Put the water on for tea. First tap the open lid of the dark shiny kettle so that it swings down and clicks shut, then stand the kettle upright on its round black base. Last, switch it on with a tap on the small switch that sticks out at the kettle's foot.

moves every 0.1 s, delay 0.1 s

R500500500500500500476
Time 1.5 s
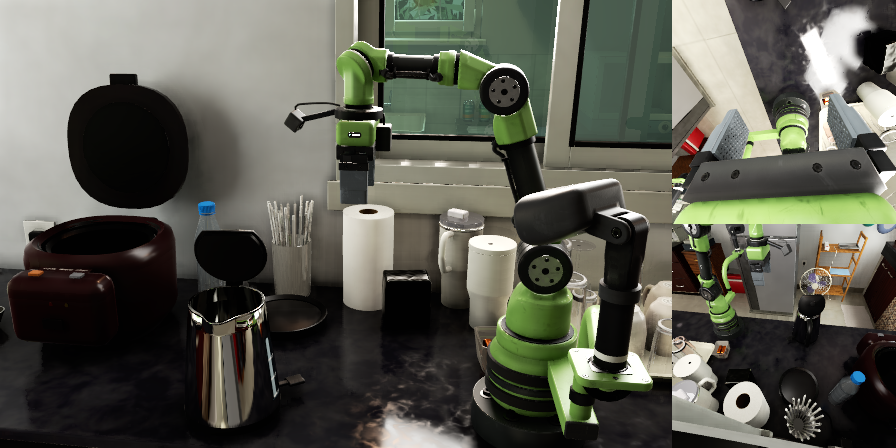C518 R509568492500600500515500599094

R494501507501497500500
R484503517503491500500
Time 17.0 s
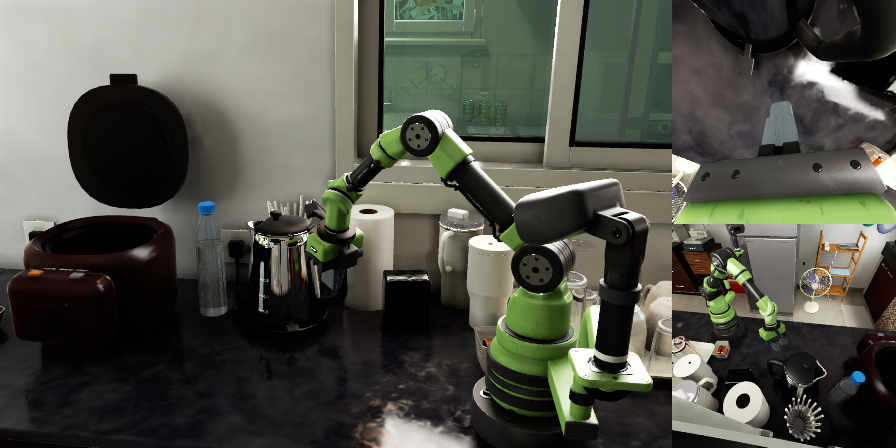C518 R497625538491596526581492558000

R461529506497525506500
R463532512498523505500
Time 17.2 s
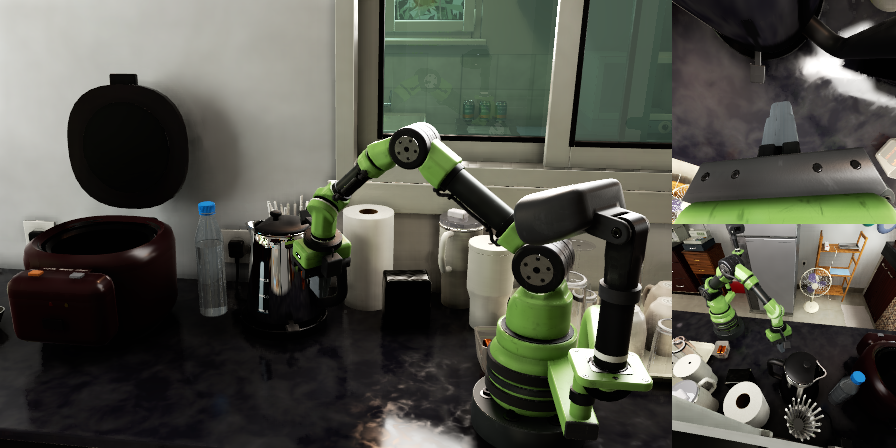C518 R491629538492596525588495547000

R471534514499518504500
R480533514500513502500
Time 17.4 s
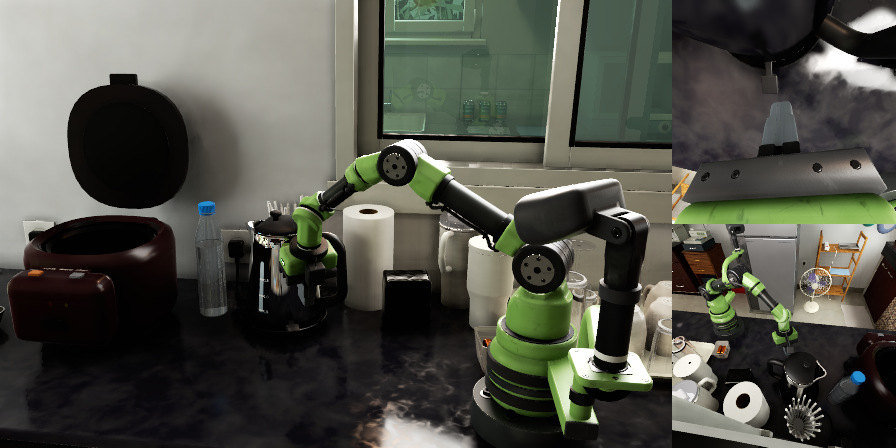C518 R485634539493597525594498535000

R488525510
hold
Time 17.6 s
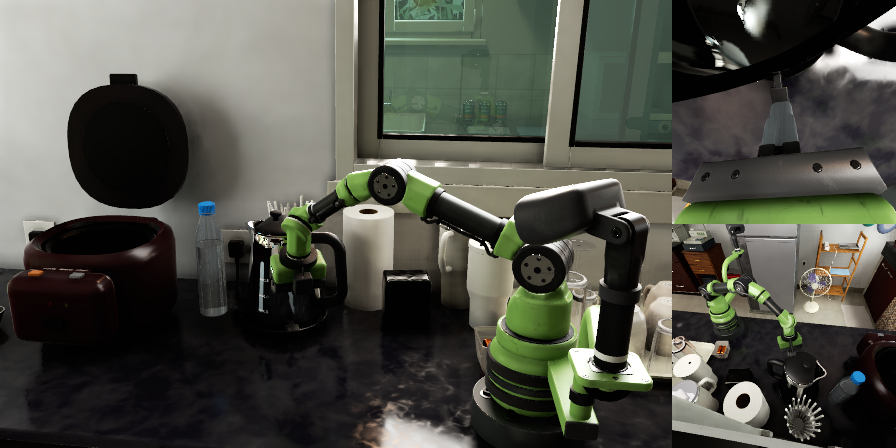C518 R481639541494597525596499526000

hold
hold
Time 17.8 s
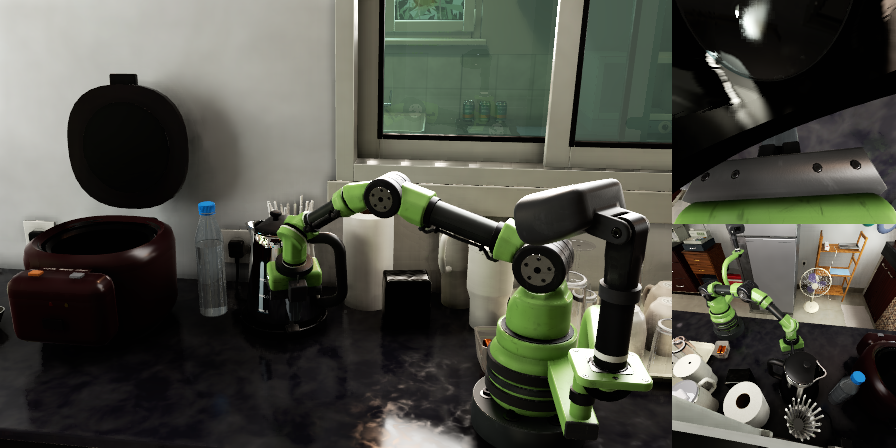C518 R480642542494597525597500524000

hold
hold
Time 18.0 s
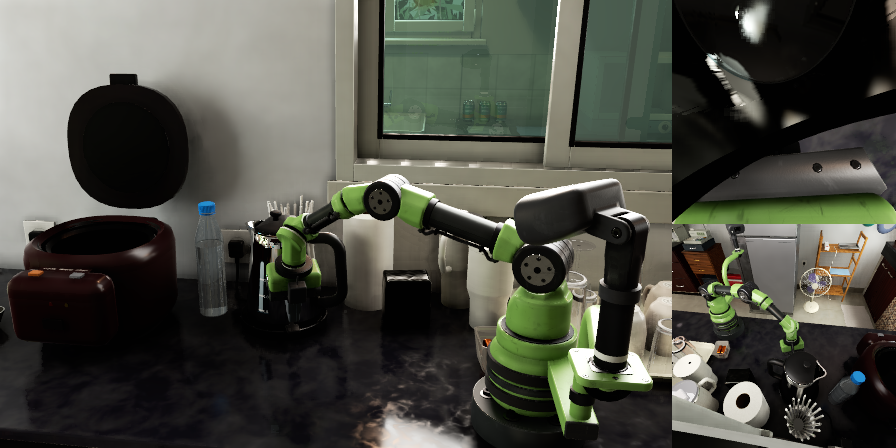C518 R479643542494597525597500524000

R500509500
R500517500
R500521500
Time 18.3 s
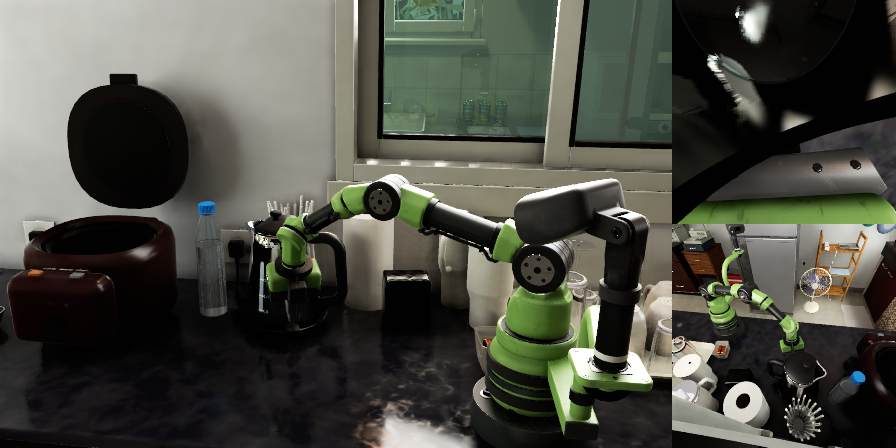C518 R479643543494597525597500524000

R500519500
R500514500
